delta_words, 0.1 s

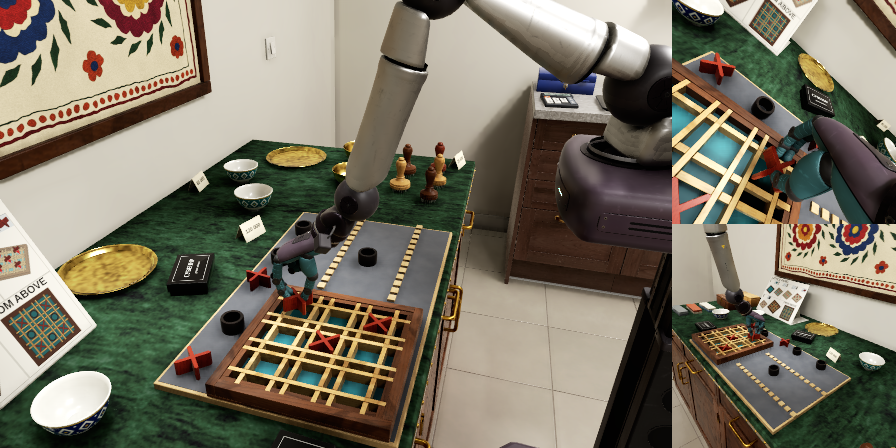R -80 562 808, 0 100 0, -95 0 30, 18, tips 15 32 124, 23 64 125, 7 65 125, -10 42 56, -22 42 51. Base. Camera 643, 0 46 89, 100 1 0

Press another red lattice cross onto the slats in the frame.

R away 1 close 15t503519493i499491497m498490496r499501499l501499501 B500500500
